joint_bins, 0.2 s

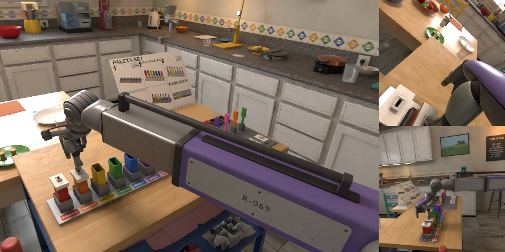R joints -20 94 168 -12 -60 22, 761 246 118, -2 0 -100, 100 3 -2, 37, tips 15 9 121, 15 86 123, 6 36 87, -9 31 79, -18 32 70. Torso joints 637. Base. Camera 39 409 589, 68 -57 -46, -62 -78 4

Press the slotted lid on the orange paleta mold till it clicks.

131 136 124 131 121 123 113 128 126 128 128 130 128 128 128 128 128 128 128 128 128 128 128 128 128 128
